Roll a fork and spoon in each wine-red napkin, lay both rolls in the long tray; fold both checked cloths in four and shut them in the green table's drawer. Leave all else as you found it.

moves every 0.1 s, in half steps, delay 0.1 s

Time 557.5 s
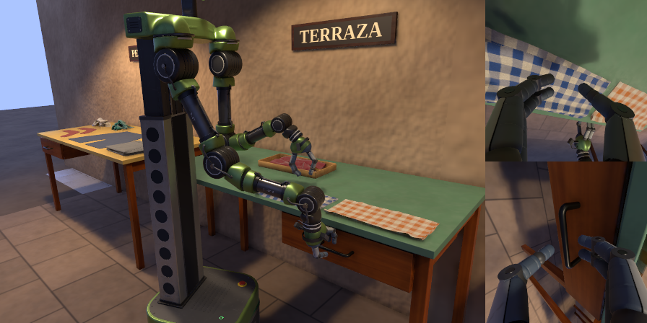C515 R575657533550571550550429550036t500473645i512526647m488526646e484582556 L569615622512598487591484461036t500527646i512474646m488474646e481592684

R509514512
R512518515
R515522518
R515524518
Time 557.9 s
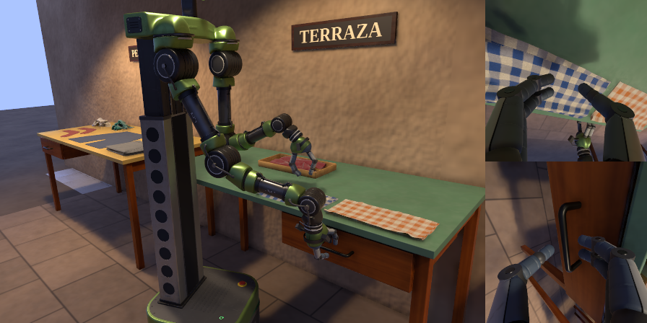C515 R577659535550571550550429550036t500473645i512526647m488526646e486581556 L569615622512598487591484461036t500527646i512474646m488474646e481592684

R514520516
R510514511
R505508509
hold
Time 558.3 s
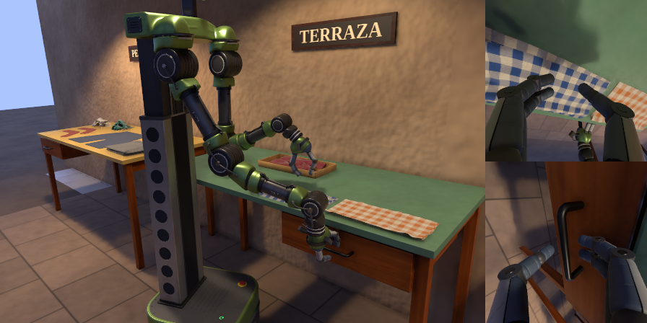C515 R579662537550571550550429550036t500473645i512526647m488526646e489580556 L569615622512598487591484461036t500527646i512474646m488474646e481592684

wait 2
Rt500504500i500496500m500496500
Rt500505500i500495500
Rt500505500i500495500m500496500
Rt500505500i500495500m500496500
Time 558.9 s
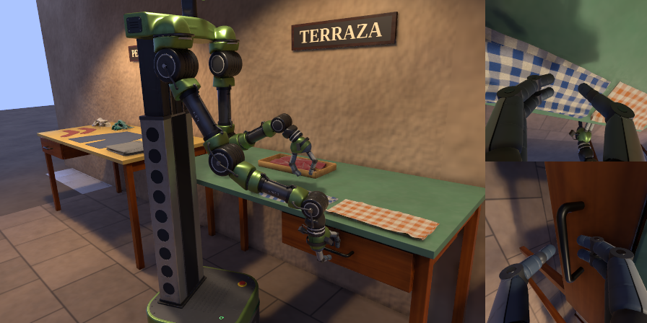C515 R580663537550571550550429550030t500476645i512523647m488524646e489580556 L569615622512598487591484461036t500527646i512474646m488474646e481592684

Rt500505500i500495500m500496500
Rt500505500i500495500m500496500
Rt500505500i500495500m500496500
Rt500505500i500495500m500496500
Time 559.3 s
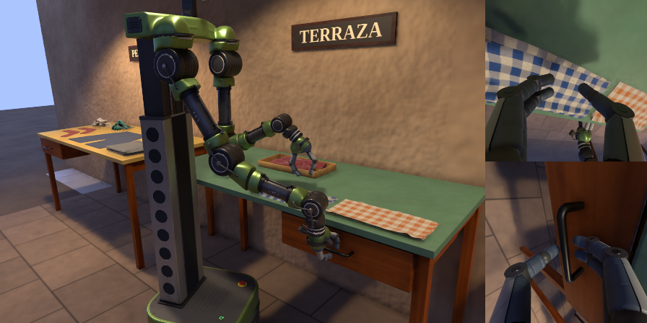C515 R580663537550571550550429550019t500482645i512518647m488519646e489580556 L569615622512598487591484461036t500527646i512474646m488474646e481592684

Rt500505500i500495500m500496500
Rt500505500i500495500m500496500
Rt500503500i500495500m500496500
Rt500499500i500495500m500496500
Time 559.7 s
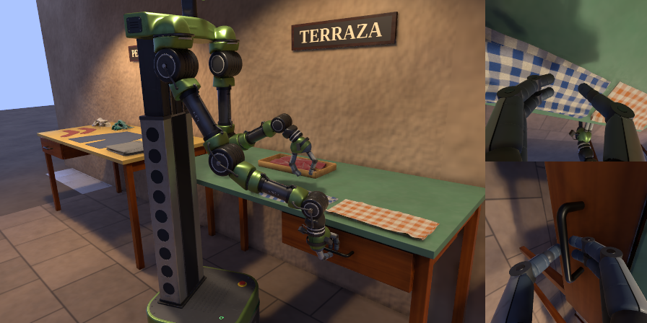C515 R580663537550571550550429550009t500487646i512512647m488515646e489580556 L569615622512598487591484461036t500527646i512474646m488474646e481592684

Ri500494500m500495501
Ri500499499m500495500
Rm500495500
Rt500502499i500497499m500499499
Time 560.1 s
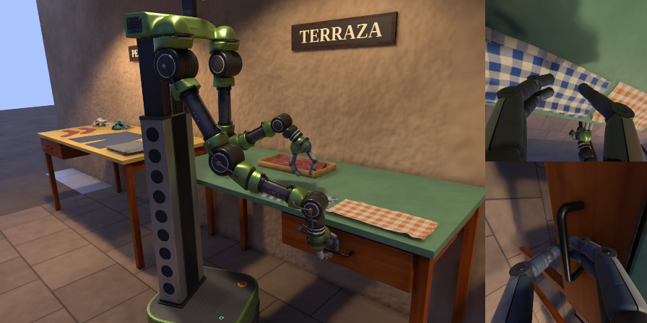C515 R580663537550571550550429550005t500486646i512508647m488510647e489580556 L569615622512598487591484461036t500527646i512474646m488474646e481592684

Rt500512495i500489496m500492496
Rt500521489i500482492m500485492
Rt500526485i500478488m500480489
Rt500523487i500480489
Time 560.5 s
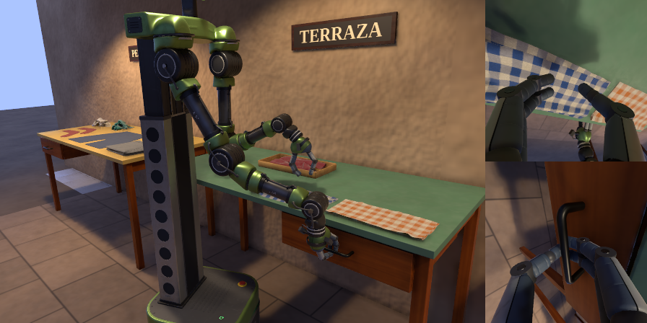C515 R580663538549571550550429550000t500491644i512505646m488506645e489580556 L569615622512598487591484461036t500527646i512474646m488474646e481592684

Rm500483491
Rt500519489i500483491m500485492
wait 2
R493488494
R493488492
R490488489
R486488486
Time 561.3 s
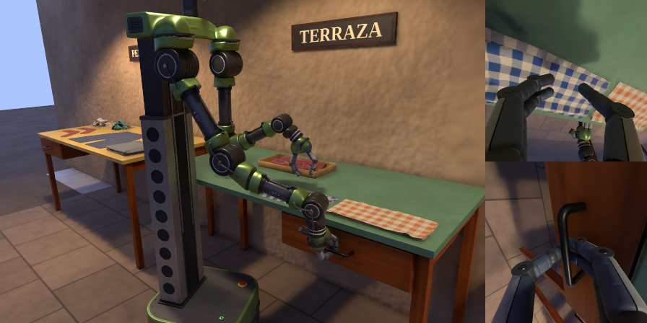C515 R580664538549571551550429550000t500493643i512502645m488503644e489580556 L569615622512598487591484461036t500527646i512474646m488474646e481592685

R483488483
R480488480
R475488473
R469488469
